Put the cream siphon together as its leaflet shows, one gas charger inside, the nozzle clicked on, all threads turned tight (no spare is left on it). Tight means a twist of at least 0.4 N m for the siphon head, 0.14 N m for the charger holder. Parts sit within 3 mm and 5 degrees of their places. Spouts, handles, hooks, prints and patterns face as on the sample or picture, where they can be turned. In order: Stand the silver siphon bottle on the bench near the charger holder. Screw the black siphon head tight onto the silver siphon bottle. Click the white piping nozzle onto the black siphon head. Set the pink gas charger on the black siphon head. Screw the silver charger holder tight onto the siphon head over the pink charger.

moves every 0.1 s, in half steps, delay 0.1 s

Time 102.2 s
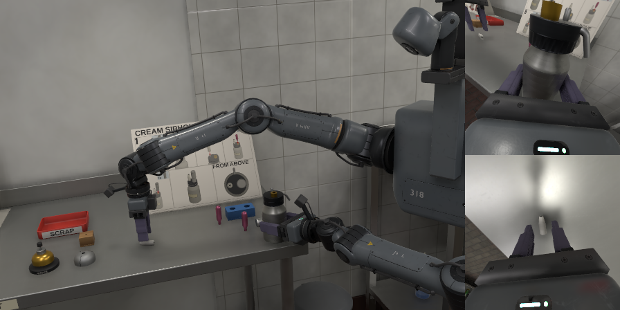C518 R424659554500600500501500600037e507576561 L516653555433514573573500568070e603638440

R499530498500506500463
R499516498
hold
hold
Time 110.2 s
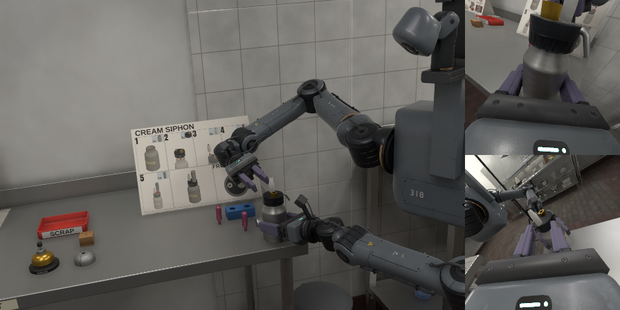C518 R511628565546521413416543466035e563582643 L516653555433514573573500568070e603638440

R488514501565524453500
R488514504563530454500e495446472
R488514501563534457500e497454475
R488514501562538460500e497458475
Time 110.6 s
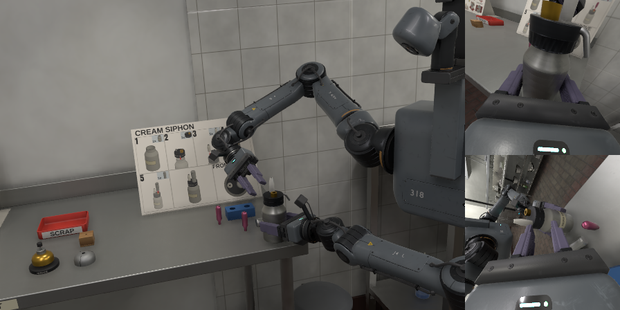C518 R508632565541546422437577513035e561567636 L516653555433514572573500568070e603639440

R488514501561542461504
R488512501559546465500
R488514501557550469500
R487514502555556470500
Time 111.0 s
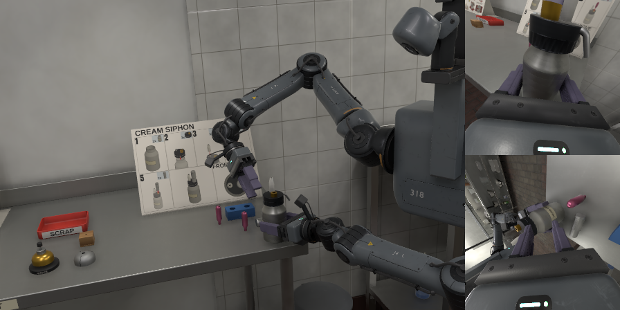C518 R506635565534569436474572564039e560558631 L516653555433514572573500568070e603639440

R486512501555558473500
R487512499552560477500
R488514501550564481500
R488514501548568485500
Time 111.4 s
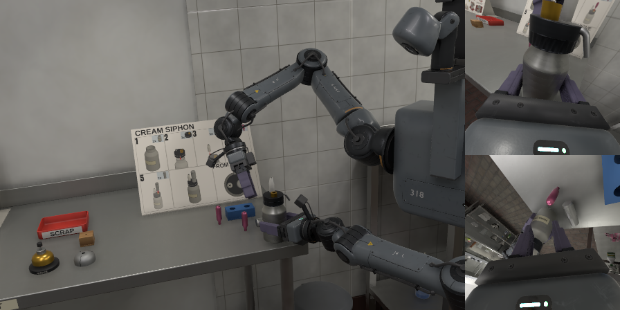C518 R503638565524586455522540589039e559555627 L516653555433514573573500568070e603639440

R488512501545570490500
R487512502543572494500
R487512502540574498500
R487512502537572500500
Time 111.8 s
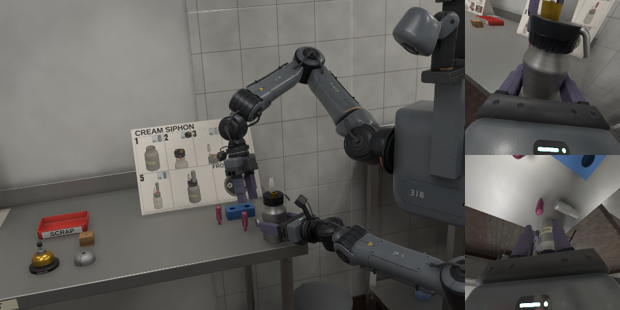C518 R501641566512597477570509571039e555553624 L516653555433514572573500568070e603638440

R486512501534570505500e472484468
R484516502527560507500
R484518502519546506500
R491512501511524505500
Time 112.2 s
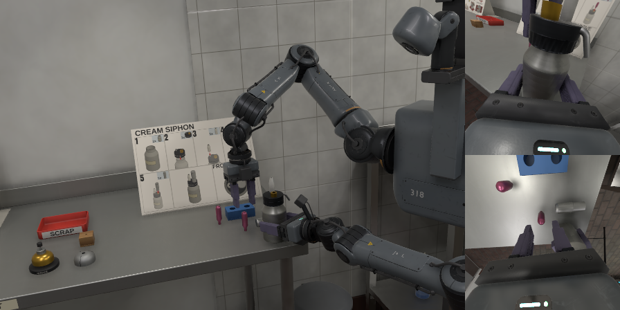C518 R497644566501600497595499530039e549550618 L516653555433514572573500568070e603638440

hold
hold
hold
hold
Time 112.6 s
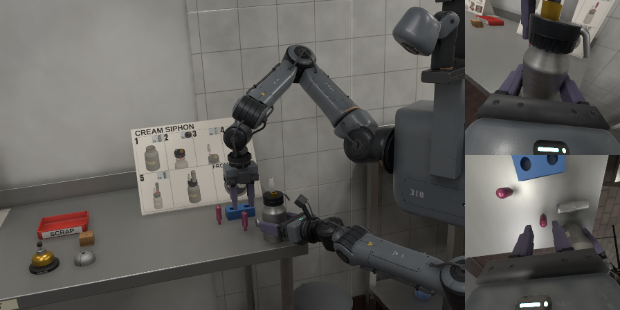C518 R497645566500600500597500524039e547550616 L516653555433514572573500568070e603638440

R500520500500502500500
R503538500
R503542500
R500534500500500500461
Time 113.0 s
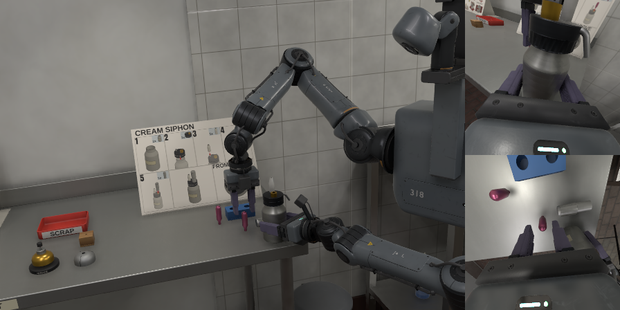C518 R497651566500600500597500523039e545552617 L516653555433514572573500568070e603638440

R500520500
R500506500
hold
hold
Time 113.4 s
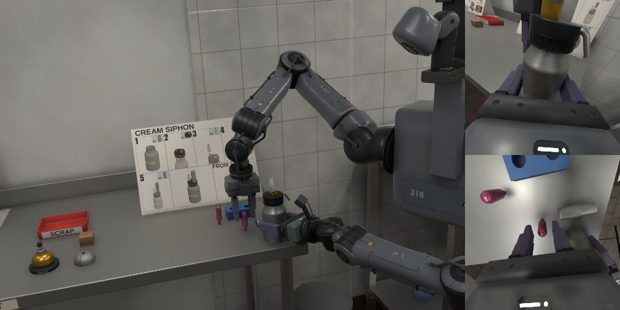C518 R497655566500600500597500523037e543554617 L516653555433514572573500568070e603638440

hold
hold
hold
hold
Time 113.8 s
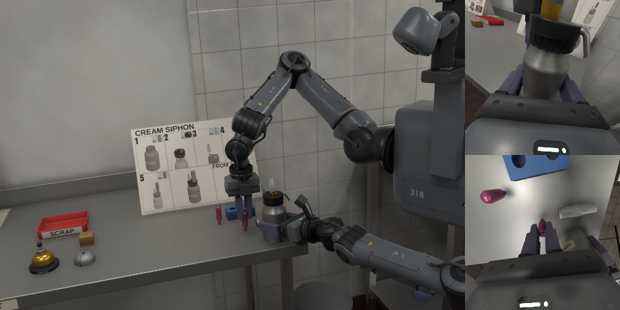C518 R497654566500600500597500523016e543554617 L516653555433514572573500568070e603638440

hold
R495476494
R493450483500502500500
R489430468500506500500
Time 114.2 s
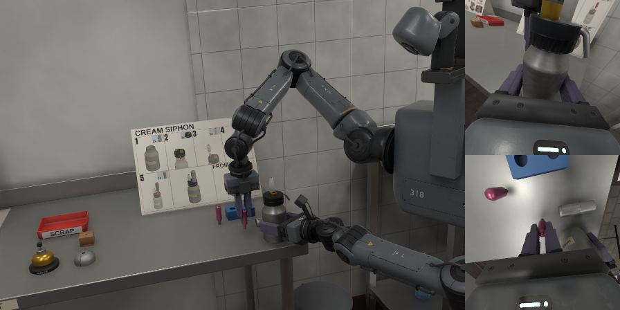C518 R497651565500600500597500523016e543554617 L516653555433514572573500568070e603638440

R489418454500510500500e507464465
R497412445499512498500e511458460
R507410445499514498500
R527410451500516500500
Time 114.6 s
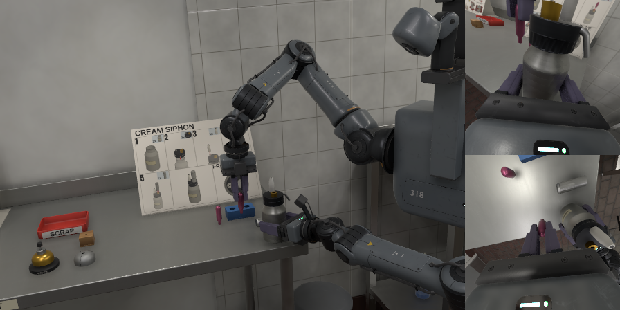C518 R496632554500600500599500515016e545546610 L516653555433514572573500568070e603639440

R548416460500516500500
R569434480500518500500
R582456498499518498500
R577476504499512498500
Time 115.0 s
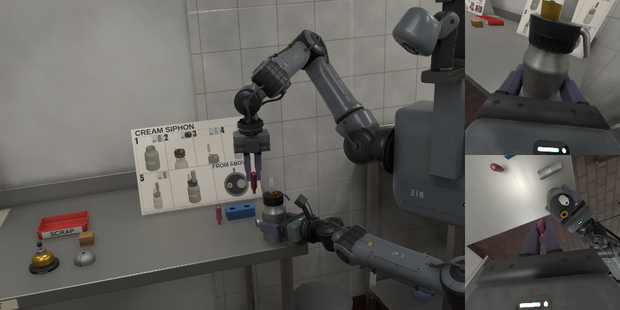C518 R508616547499600500600501501016e553539607 L516653555433514573573500568070e603639440

R561492506500506497500
R534500505502504499500
hold
R500500500
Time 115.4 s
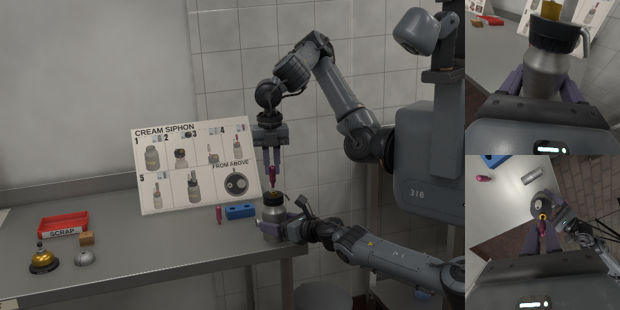C518 R519614548500600500600500496016e559540613 L516653555432514572573500568070e603639440

hold
hold
hold
hold
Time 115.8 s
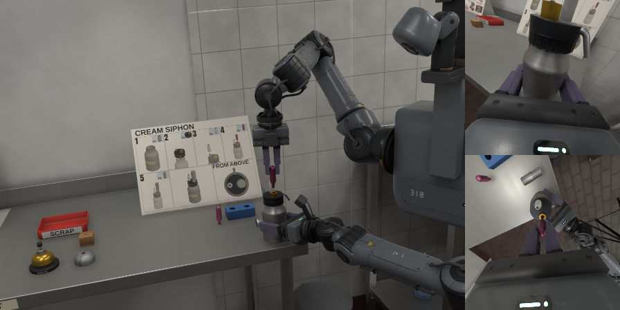C518 R519614548500600500600500496016e559540613 L516653555433514572573500568070e603639440

R500512500
R501522502
R500522503
R498516501
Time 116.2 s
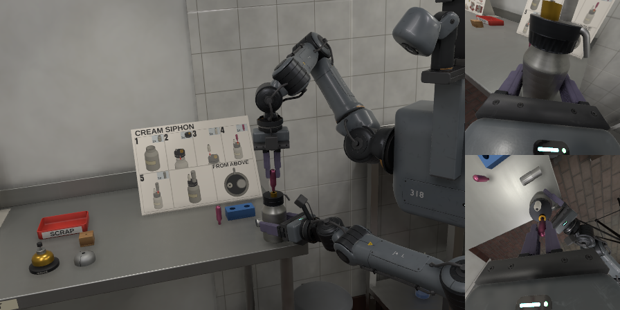C518 R519617548500600500600500496016e558541614 L516653555433514572573500568070e603639440

R500514500500500497500
R500514500
R500508500500500500500
hold
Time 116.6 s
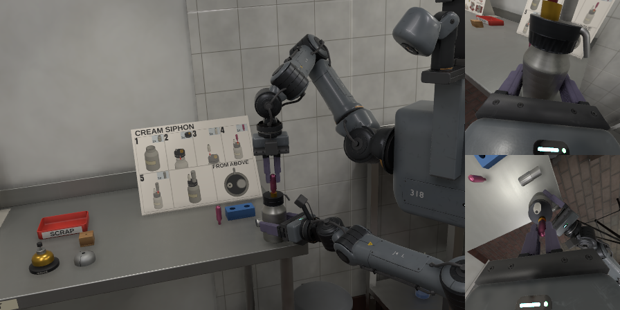C518 R519620548501600501600499496016e556543614 L516653555433514572573500568070e603639440

hold
hold
R498500501500500500514
hold
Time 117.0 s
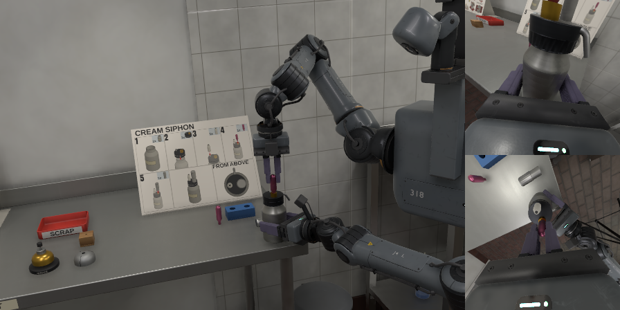C518 R519620548501600501600499496016e556543615 L516653555433514572573500568070e603639440

R500500500
hold
hold
hold
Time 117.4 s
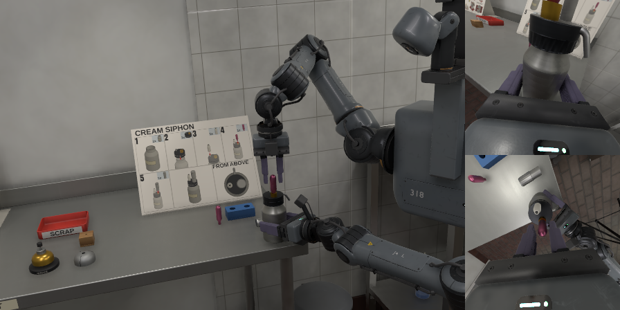C518 R519620549501600501600499496030e556543615 L516653555433514572573500568070e603639440

R497484500
R493456497
R469454498500498500507
R430476499500496500500
